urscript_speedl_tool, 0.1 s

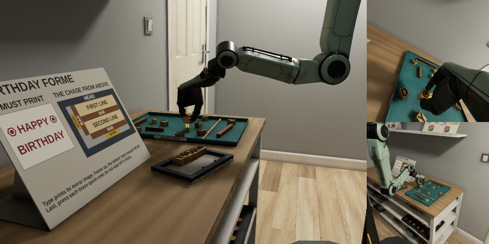R 20 269 1171, -7 100 6, -75 -9 66, 13, tips 20 34 148, 20 78 150, 9 54 76, -13 51 67. Base. Camera 349, 0 24 97, 100 0 0

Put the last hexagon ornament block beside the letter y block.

speedl(in_tool([0.201, -0.138, -0.012, -0.07, -0.06, -0.12]), a=5)
rq_move(255)
set_thumb([0.000, 0.000, 0.000])
set_index([0.000, 0.000, 0.000])
set_middle([0.000, 0.000, 0.000])
set_ring([0.000, 0.000, 0.000])
set_base([0.000, 0.000, 0.00])
